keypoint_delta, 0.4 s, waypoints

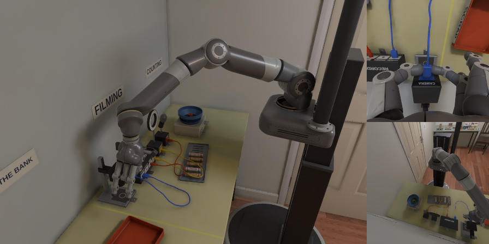R -209 701 804, -6 100 -2, -30 -3 -95, 14, tips 0 -21 156, 30 95 176, 0 16 159, -30 95 177. Base. Camera 834, -1 49 87, 100 1 0

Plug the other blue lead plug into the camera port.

R491500503495500486504501513t500517491i500500500m500473483r500500500 B500500500
